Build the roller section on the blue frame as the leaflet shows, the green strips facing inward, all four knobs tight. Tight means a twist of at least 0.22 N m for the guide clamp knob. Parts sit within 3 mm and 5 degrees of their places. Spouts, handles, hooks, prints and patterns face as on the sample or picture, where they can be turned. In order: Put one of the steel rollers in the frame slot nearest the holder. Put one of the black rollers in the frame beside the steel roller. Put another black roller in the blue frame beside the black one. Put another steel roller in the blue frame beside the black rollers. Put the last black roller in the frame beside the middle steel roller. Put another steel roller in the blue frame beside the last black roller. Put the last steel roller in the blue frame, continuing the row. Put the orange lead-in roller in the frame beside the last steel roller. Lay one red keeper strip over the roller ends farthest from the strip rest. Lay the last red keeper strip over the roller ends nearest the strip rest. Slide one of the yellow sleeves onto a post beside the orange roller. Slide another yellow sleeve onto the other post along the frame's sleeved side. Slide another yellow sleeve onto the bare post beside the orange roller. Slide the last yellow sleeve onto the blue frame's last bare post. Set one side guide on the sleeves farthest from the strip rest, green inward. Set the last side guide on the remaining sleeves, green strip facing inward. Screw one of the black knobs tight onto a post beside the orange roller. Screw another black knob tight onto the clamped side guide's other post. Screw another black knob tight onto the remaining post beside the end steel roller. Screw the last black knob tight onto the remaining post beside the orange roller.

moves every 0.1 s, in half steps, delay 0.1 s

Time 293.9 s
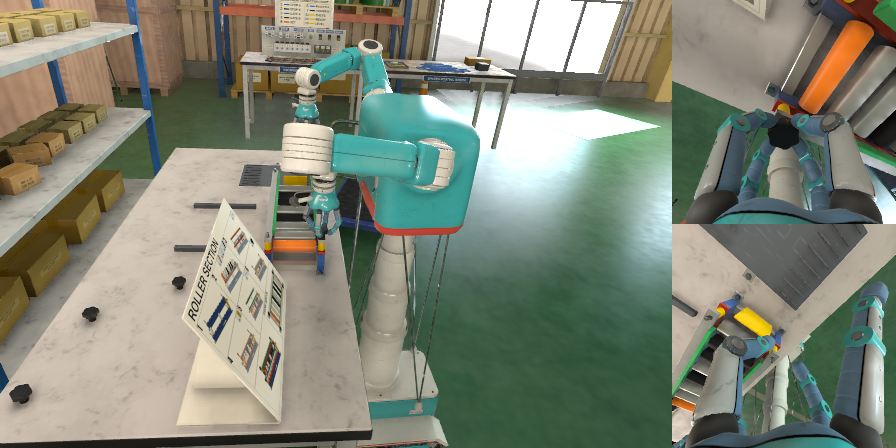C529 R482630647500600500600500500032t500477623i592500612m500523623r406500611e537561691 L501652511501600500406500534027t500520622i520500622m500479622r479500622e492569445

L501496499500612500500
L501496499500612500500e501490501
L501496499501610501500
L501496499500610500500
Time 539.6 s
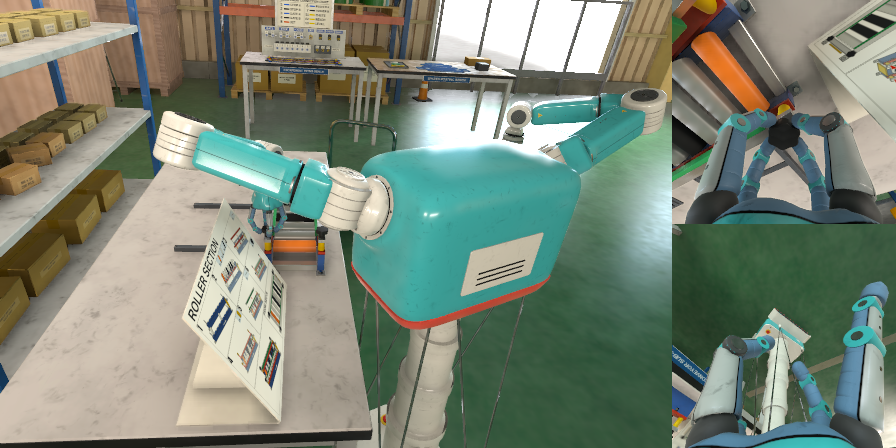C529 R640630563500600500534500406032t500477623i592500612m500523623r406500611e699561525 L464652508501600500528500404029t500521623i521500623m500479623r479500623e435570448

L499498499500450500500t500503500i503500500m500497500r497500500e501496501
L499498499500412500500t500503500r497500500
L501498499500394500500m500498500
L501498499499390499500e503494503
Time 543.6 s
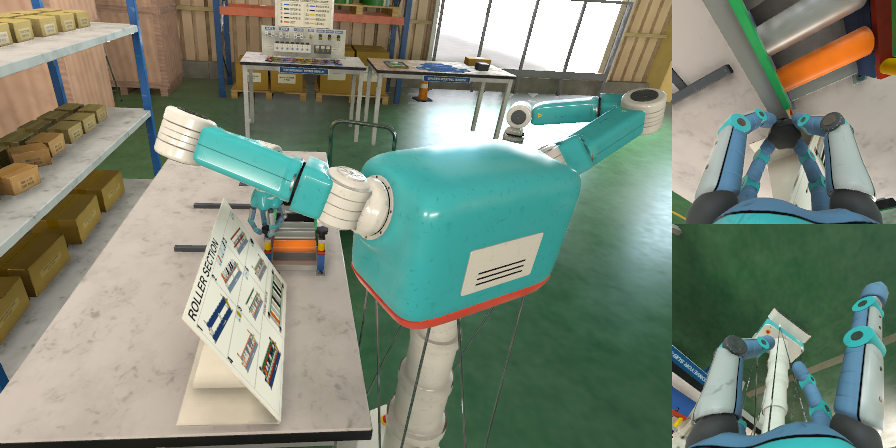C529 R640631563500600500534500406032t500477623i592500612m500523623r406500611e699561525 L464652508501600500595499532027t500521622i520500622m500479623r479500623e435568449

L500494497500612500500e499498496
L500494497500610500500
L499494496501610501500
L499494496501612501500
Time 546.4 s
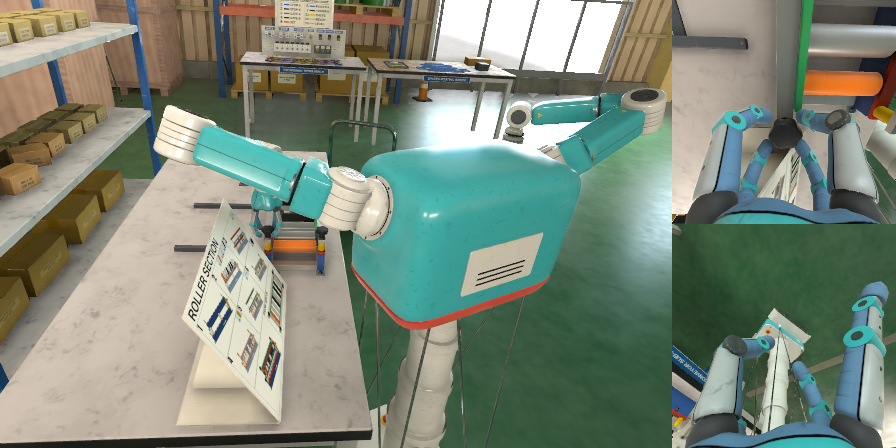C529 R640630563500600500534500406032t500477623i592500612m500523623r406500611e700561525 L463652508501600500555499584040t500527623i526500623m500473624r474500623e435567449

L500498497500388500500
L499498499499390501500e503494506
L500498500500390500500
L501496501500390500500
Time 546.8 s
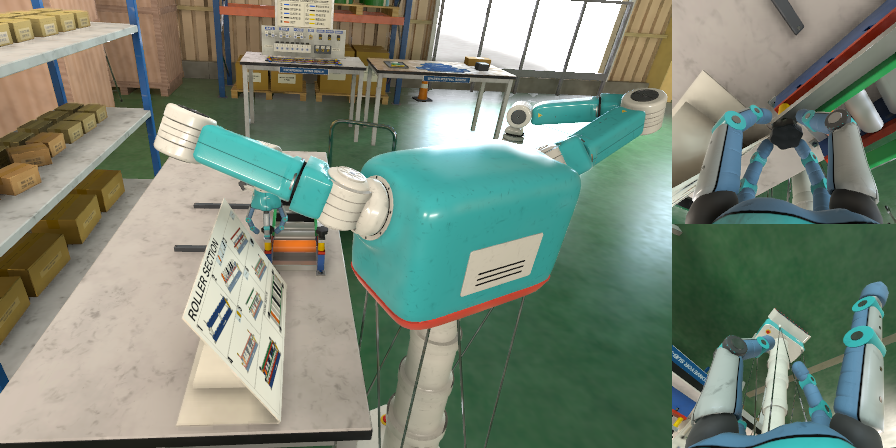C529 R640630563500600500534500406032t500477623i592500612m500523623r406500611e700561525 L463652508501600500477500597040t500527623i526500623m500473624r474500623e436566449

L501498499499388499500e503494503
L501498499499388499500
L501498499500388500500t500497500i495500500m500505500r504500500
L501496499500390500500t500496500m500506500r505500500
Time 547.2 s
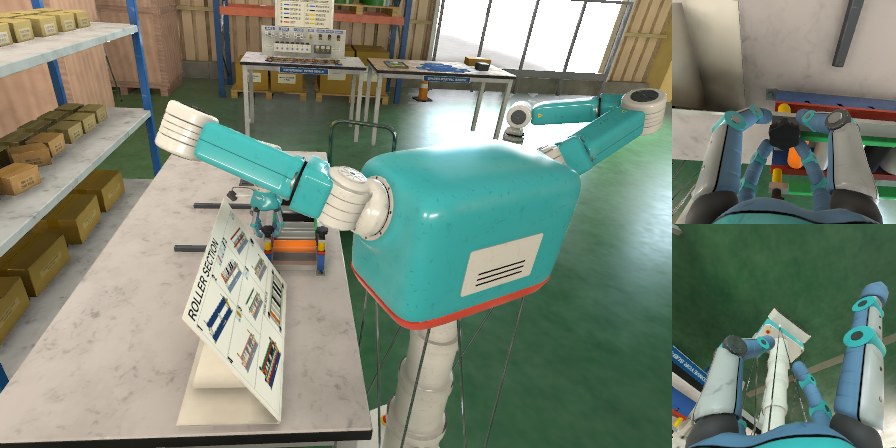C529 R640630563500600500534500406032t500477623i592500612m500523623r406500611e700561525 L463652508501600500413501549040t500527623i526500623m500473624r474500623e436565450

L499496499500398500500t500496500i495500500e503492503
L500496500499438499500t500496500i495500500m500505499r505500500
L500498500500490500500t500496500m500501499r500500499
L499498499500546500500t500497499i494500497m500508497r506500497
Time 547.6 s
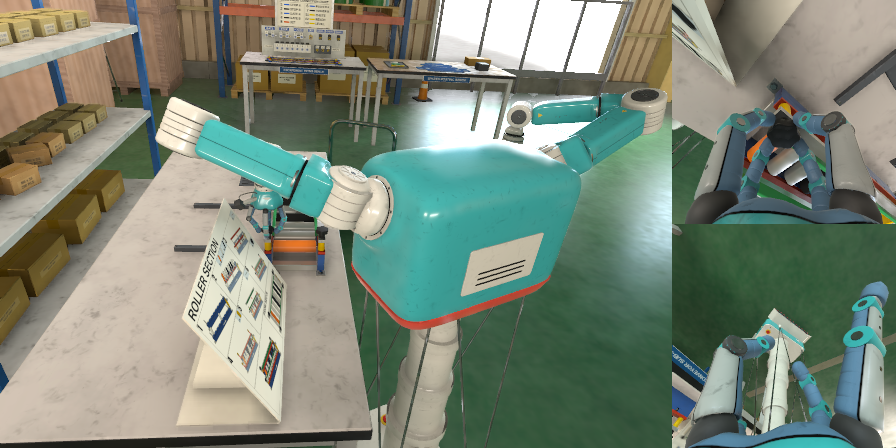C529 R640630563500600500534500406032t500477623i592500612m500523623r406500611e700561525 L464652508501600500400501494031t500522623i522500624m500477624r477500624e437564450

L500498497500588500500t500491496i484500492m500517492r515500493
L501498499500606500500t500490495i482500491m500520491r519500492
L500498500501610501500e499502499
L501496499501612501500t500490495
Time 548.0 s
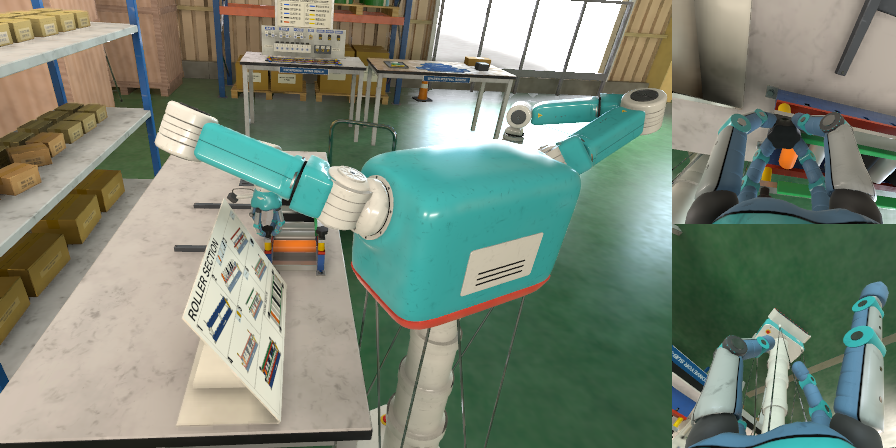C529 R640630563500600500534500406032t500477623i592500612m500523623r406500611e699561525 L463652508501600500411501545028t500520622i520500623m500479623r479500622e436566450

L500496497501612501500i483500491m500519491r518500492
L500496497500612500500t500489495i482500491e500502500
L500496497500612500500t500488494i481500490m500520490r520500490
L500496497501610501500t500487493i479500489m500522488r522500489
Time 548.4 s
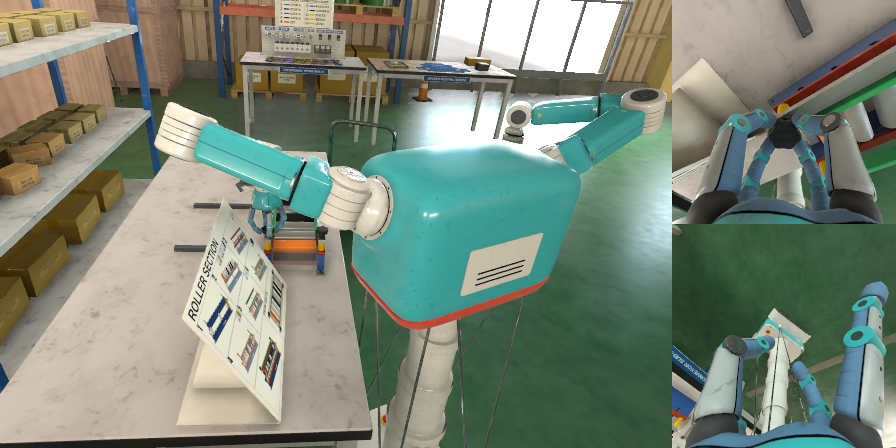C529 R640630563500600500534500406032t500477623i592500612m500523623r406500611e699561525 L463652508501600500483500598028t500521622i520500623m500479623r479500623e436566449

L500496497501610501500t500485492i477500487m500524487r523500487
L500496497500612500500i477500488r523500488e499502499
L500496497500612500500
L500496497501610501500
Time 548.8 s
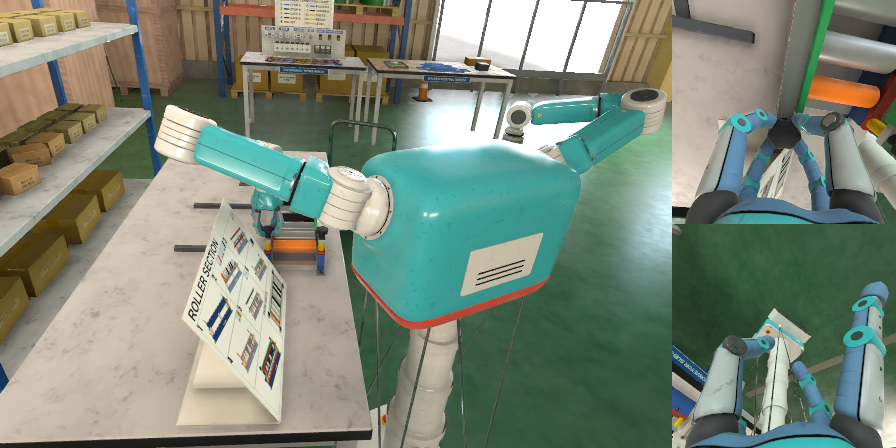C529 R640630563500600500534500406032t500477623i592500612m500523623r406500611e700561525 L464652508501600500560500580027t500520622i520500623m500480623r479500622e435567449

L500496497501610501500e499500496
L500496497500612500500
L500496497500612500500
L499496496500610500500
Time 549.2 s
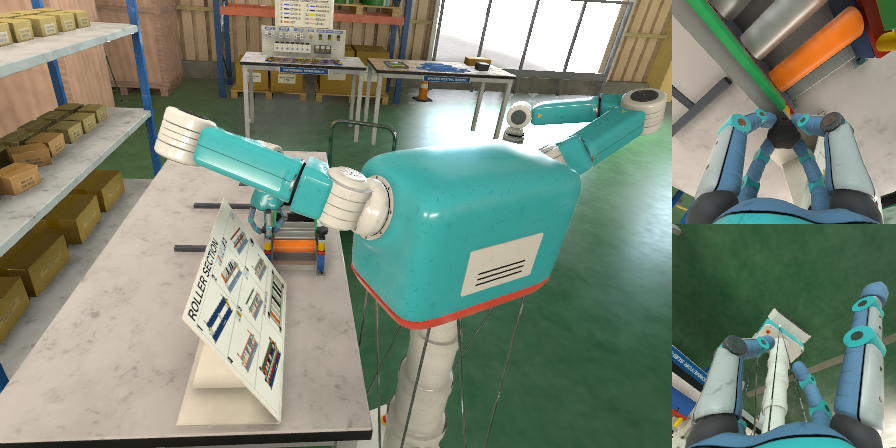C529 R640631563500600500534500406032t500477623i592500612m500523623r406500611e700561525 L464652508501600500598499522027t500520622i520500623m500480623r479500622e435568449

L499496496500610500500e499498496
L497496497500612500500
L497496497501612501500
L497496497503612500500
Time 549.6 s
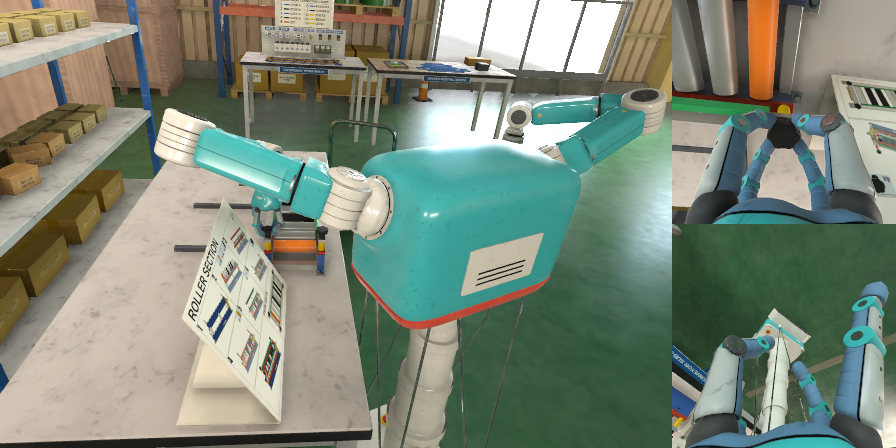C529 R640630563500600500534500406032t500477623i592500612m500523623r406500611e700561525 L464652508501600500577499436027t500520622i520500623m500480623r479500622e435569449

L499496499500604500500e499496496
L499496499500566500500
hold
L499496499500506500500
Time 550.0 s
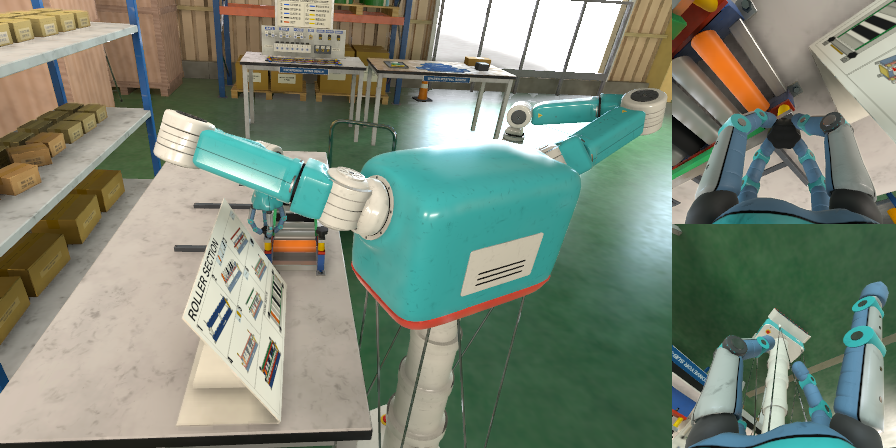C529 R640630563500600500534500406032t500477623i592500612m500523623r406500611e700561525 L464652508501600500528500404027t500520622i520500623m500479623r479500622e435569449

hold
hold
L499496499501540501500
L499496499501572501500
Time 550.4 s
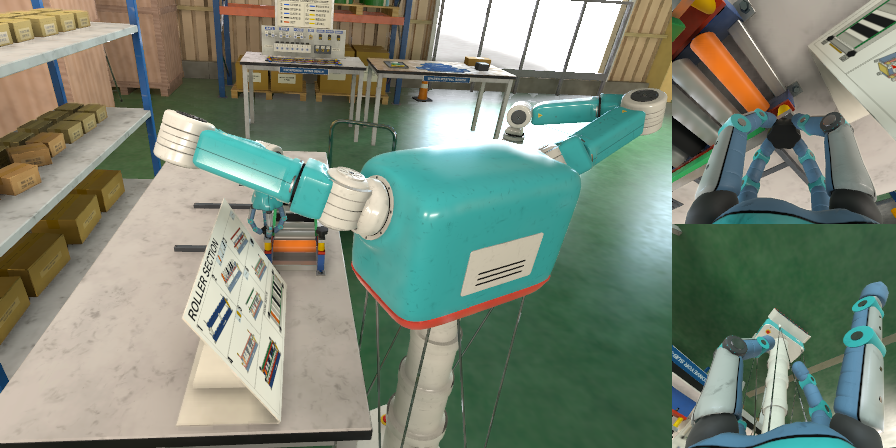C529 R640630563500600500534500406032t500477623i592500612m500523623r406500611e700561525 L464652508501600500525500403027t500520622i520500623m500479623r479500622e435569449

L499496499500556500500
L499496499500524500500
hold
hold
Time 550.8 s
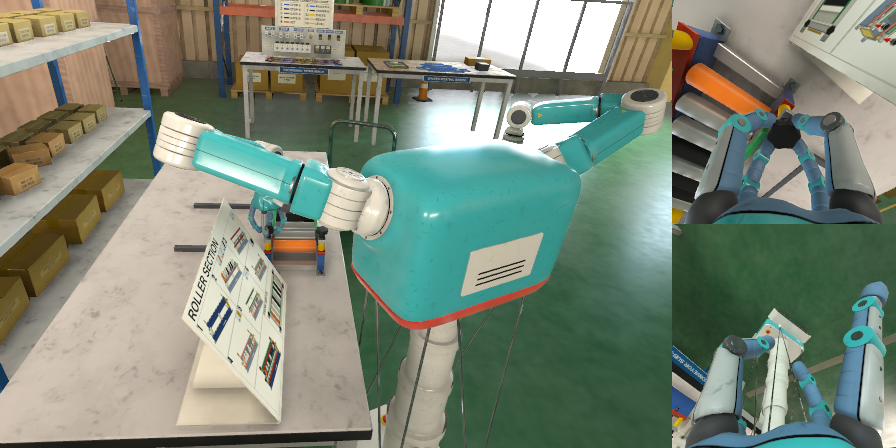C529 R640630563500600500534500406032t500477623i592500612m500523623r406500611e700561525 L464652508501600500494500400027t500520622i520500623m500479623r480500622e435570448

Lt500489495i481500491m500518492r517500492
Lt500496499i493500498m500506498r506500498
Lt500501500i501500500m500499500r499500500
Lt500502500i502500500m500498500r498500500
Lt500503500i503500500m500497500r497500500
Lt500504500i503500500m500496500r496500500
Lt500506500i507500499m500494499r494500500
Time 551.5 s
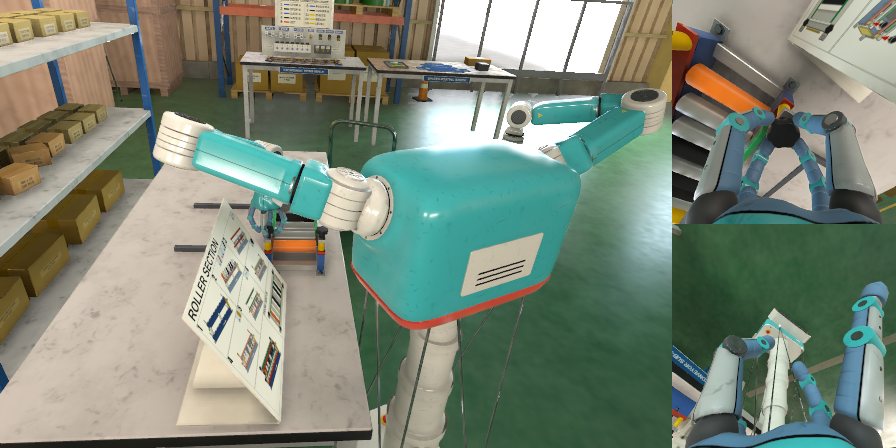C529 R640630563500600500534500406032t500477623i592500612m500523623r406500611e700561525 L463652508501600500492500400032t500523622i523500624m500477623r477500623e435570448

Li506500499r494500500
Li504500500m500496500
hold
Lt500501500
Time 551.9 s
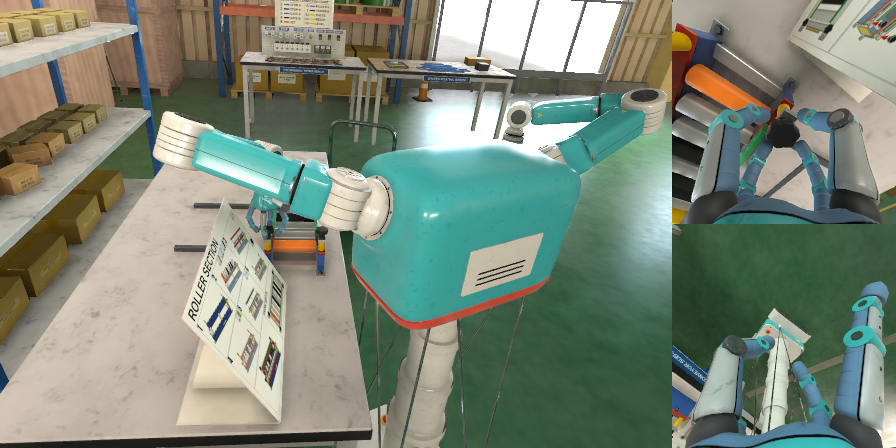C529 R640630563500600500534500406032t500477623i592500612m500523623r406500611e700561525 L463652508501600500492500400043t500528623i529500623m500471623r472500623e435570448

Lt500501501
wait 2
L501470499
L501442499t500504500i504500500m500496500r496500501
L501416499t500507500i507500500m500493500r493500501
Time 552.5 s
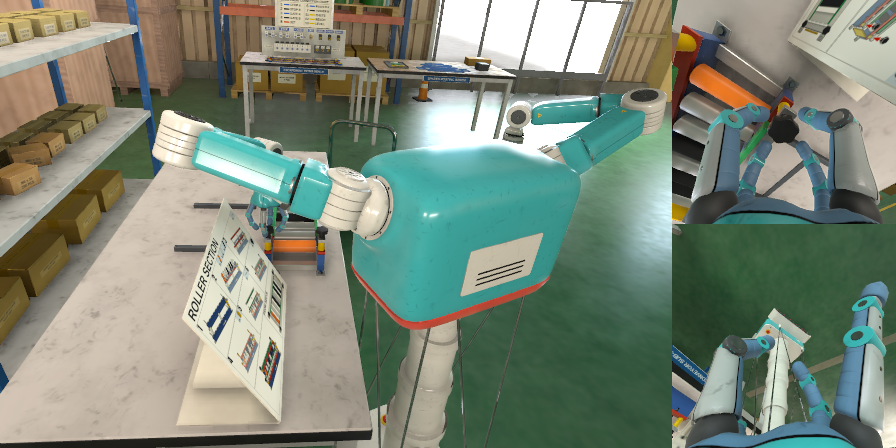C529 R640630563500600500534500406032t500477623i592500612m500523623r406500611e700561525 L463650508501600500492500400045t500530623i530500623m500471623r471500623e435569448

L500404497e508460477
L499400499e511458480
L500406500
L501424499
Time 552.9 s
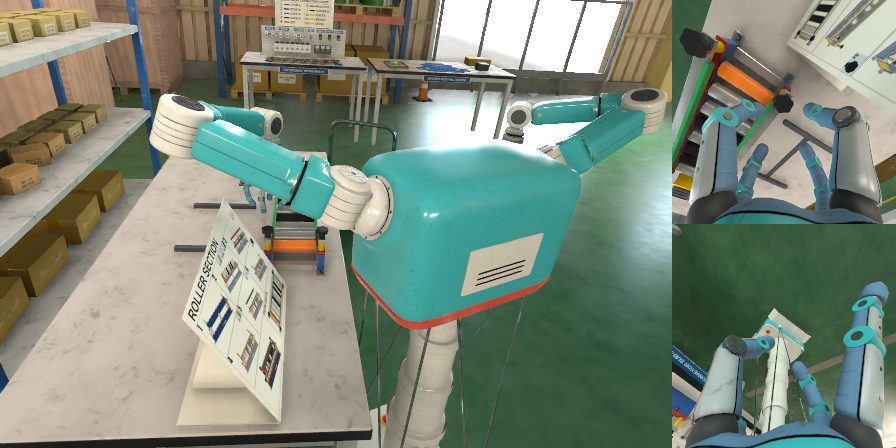C529 R640630563500600500534500406032t500477623i592500612m500523623r406500611e699561525 L463631508501600500492500400058t500536623i536500623m500464623r465500624e436561443

L501446499
L500470500
hold
hold
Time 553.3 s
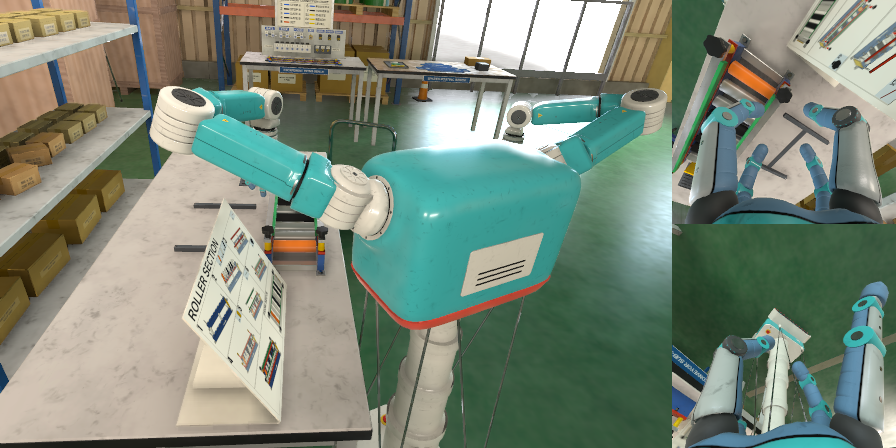C529 R640630563500600500534500406032t500477623i592500612m500523623r406500611e699561525 L464619508501600500492500400059t500537623i537500623m500464623r464500624e437558441

hold
hold
hold
hold
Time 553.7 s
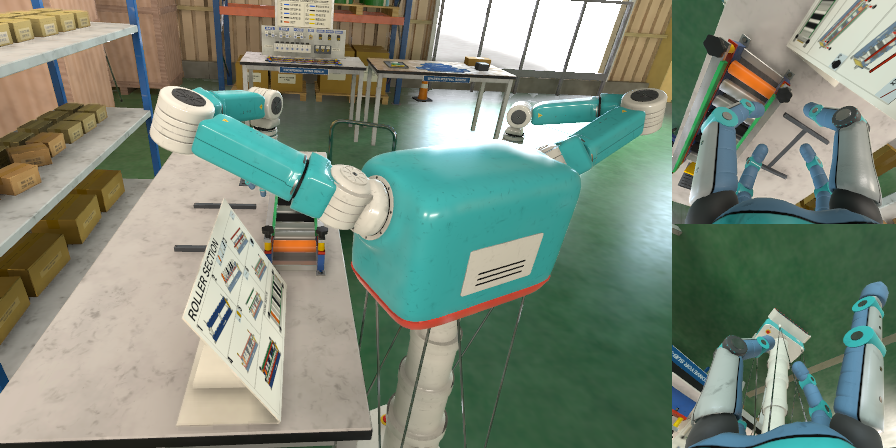C529 R640630563500600500534500406032t500477623i592500612m500523623r406500611e700561525 L463619508501600500492500400059t500537623i537500623m500464623r464500624e437558441

hold
hold
hold
hold
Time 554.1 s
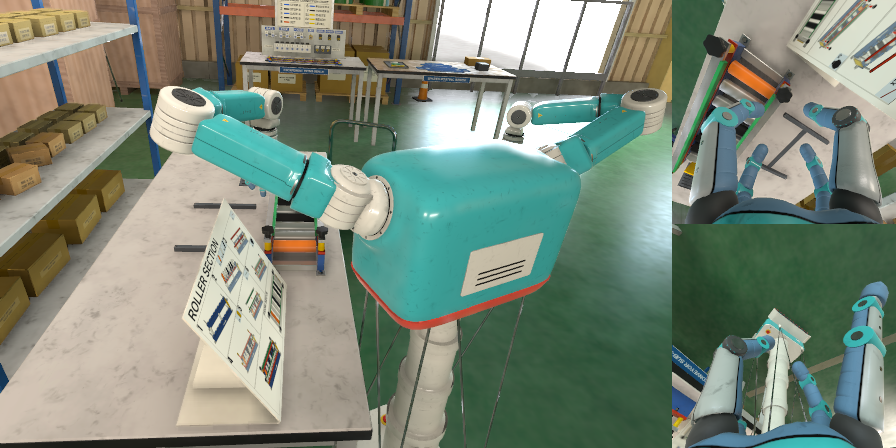C529 R640630563500600500534500406032t500477623i592500612m500523623r406500611e700561525 L463619508501600500492500400059t500537623i537500623m500464623r464500624e437558441

done
